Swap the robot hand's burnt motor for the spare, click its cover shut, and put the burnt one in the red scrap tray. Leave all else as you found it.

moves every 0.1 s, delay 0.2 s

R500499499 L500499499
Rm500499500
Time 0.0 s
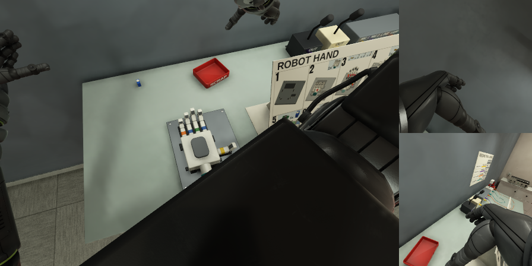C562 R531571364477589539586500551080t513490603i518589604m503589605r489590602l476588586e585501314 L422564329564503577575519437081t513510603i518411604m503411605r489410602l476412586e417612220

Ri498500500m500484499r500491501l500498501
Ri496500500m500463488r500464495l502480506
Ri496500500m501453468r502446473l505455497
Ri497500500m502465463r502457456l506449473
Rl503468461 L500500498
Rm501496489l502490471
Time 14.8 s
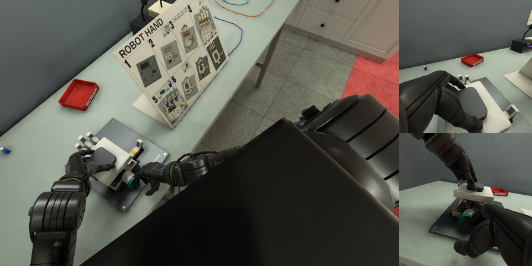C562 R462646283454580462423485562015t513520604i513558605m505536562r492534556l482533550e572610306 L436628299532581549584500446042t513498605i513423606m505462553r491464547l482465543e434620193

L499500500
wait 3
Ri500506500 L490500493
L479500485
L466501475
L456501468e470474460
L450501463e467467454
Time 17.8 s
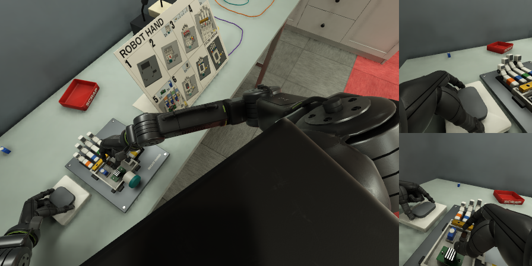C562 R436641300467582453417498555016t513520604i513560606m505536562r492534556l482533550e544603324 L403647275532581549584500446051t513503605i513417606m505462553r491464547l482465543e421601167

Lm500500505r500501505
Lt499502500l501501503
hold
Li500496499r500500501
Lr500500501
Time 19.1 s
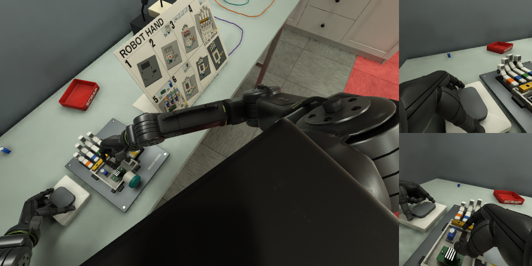C562 R436641300467582453417498555016t513520604i513560606m505536562r492534556l482533550e544603324 L403647275532581549584500446055t512507604i513415605m505463562r491466555l482467550e422601167

L499487500
L495476503t500497500i499503500
L481474512500499501500t500491500i499508500
L466481522500497501500t500488500i499512500
L454490530t500489500i500511500
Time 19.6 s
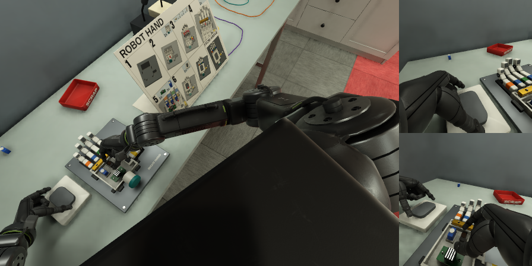C562 R436641300467582453417498555016t513520604i513560606m505536562r492534556l482533550e544603324 L401642277532581549584500446049t512503605i512419605m505463562r491466555l482467550e419600168

L448496534500496501500t500489500i500512500
L445498536500496501500t500488500i500512500
R501499499 L445498536500496501500t500489500i500511500
L445499536500496501500t500492500i500505500
L445499536501496502500t501501500i501504500
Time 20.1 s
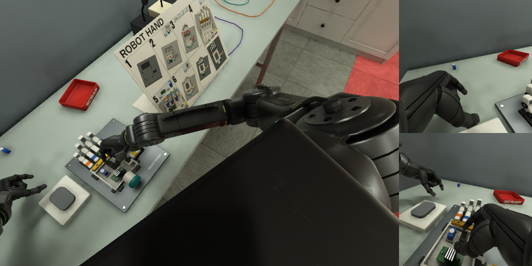C562 R436641300467582454417498555016t513520604i513560606m505536562r492534556l482533550e544603324 L384640288529581550586500449024t512487605i512436605m505463562r491466555l482467550e411601179

L445499536501496502500t501492498i502513497m500500499r500500499l500500499
L444499536500495502500t500500499i500502500m500500501r501500500l501500500
L446500535t501489498i501509498m500500499r500500499l500500499
L448500534500496502500t500501501i499494501m500500501r500500501l500500501
L457499529500496502500
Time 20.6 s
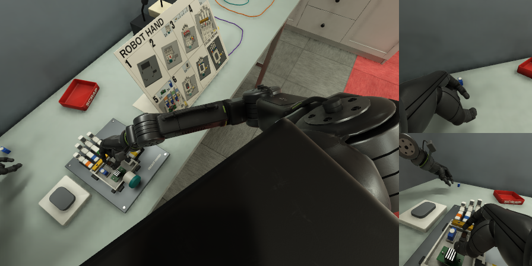C562 R436640300467582454417498555016t513520604i513560606m505536562r492534556l482533550e544603324 L362640302526581552589501454013t513480604i513445605m505464562r492466555l482467549e404601197

L467499522t499504501i499494501
L481499513
hold
hold
hold
